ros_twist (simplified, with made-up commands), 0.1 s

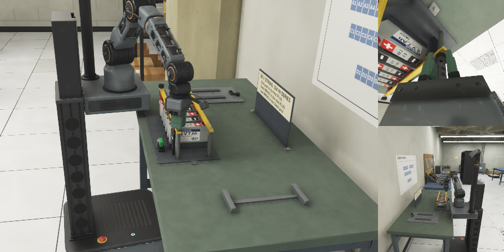R 195 -507 151, 0 0 -100, -63 -78 0, 23. Base. Camera -169 -1730 739, 28 86 -42, 95 -30 4

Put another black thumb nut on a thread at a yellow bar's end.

twist: {linear: {x: -0.001, y: -0.003, z: -0.001}, angular: {x: 0.00, y: 0.00, z: -1.98}}
gripper: {position: 0.000}
cmd_vel: {linear: {x: 0.000, y: 0.000}, angular: {z: 0.00}}
